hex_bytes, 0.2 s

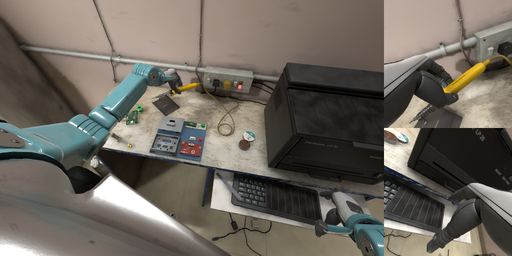R 381 558 105, 0 100 0, 52 0 85, 96, tips 15 -12 123, 21 106 124, 4 106 125. L -57 530 614, 43 90 6, -3 8 -100, 19, tips 14 -28 124, 21 -61 125, 5 -63 125. Base. Head 31 53. Camera 626, 0 80 60, 100 0 0

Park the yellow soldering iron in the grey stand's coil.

800800800800800800000800800800800800800800800800800800800800800800CA47EF87F8208037A68198007CC812800800800800800
